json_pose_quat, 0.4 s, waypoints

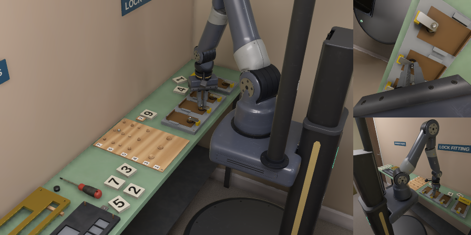R 328 -150 43, -1 0 -100, 75 66 0, 12. Base. Camera -260 1253 1008, 37 -74 -57, -89 -46 2
{"arm": {"position": [0.328, -0.150, 0.043], "rotation": [0.003, -0.413, -0.911, 0.000], "gripper": 0.012}, "base": [0.000, 0.000, 0.000]}

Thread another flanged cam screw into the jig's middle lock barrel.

{"arm": {"position": [0.329, -0.150, 0.044], "rotation": [0.004, -0.414, -0.910, 0.000], "gripper": 0.000}}
